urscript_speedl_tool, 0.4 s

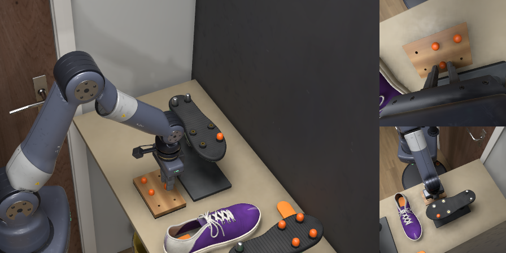R -5 1398 1197, 0 100 0, -44 0 90, 25. Camera 1442, 3 70 72, 100 -4 0

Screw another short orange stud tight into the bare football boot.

speedl(in_tool([0.001, -0.001, 0.018, 0.00, 0.01, 0.00]), a=5)
rq_move(251)
